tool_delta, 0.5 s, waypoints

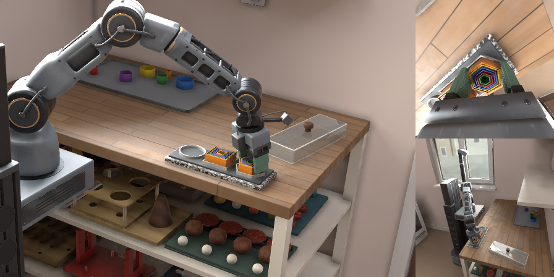R 170 779 1555, 18 98 11, 51 0 -86, 58. Base. Camera 827, 3 42 91, 100 -7 0

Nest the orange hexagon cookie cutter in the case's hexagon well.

R500500501500500500515 B500500500
